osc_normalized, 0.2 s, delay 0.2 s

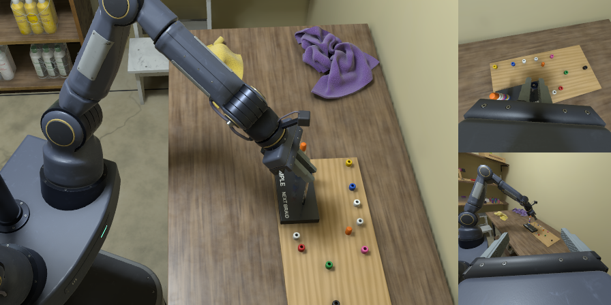R 358 -315 394, 34 93 -14, 92 -29 27, 110. L 606 259 156, 65 5 -75, 8 -100 0, 14. Base. Camera 691 -465 1176, -21 56 -80, 94 35 0

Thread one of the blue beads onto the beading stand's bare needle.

[0.000, 0.000, 0.000, 0.000, 0.000, 0.000, -1.00, 0.000, 0.001, -0.206, 0.000, 0.000, 0.000, 0.84, 0.000, 0.000, 0.000]
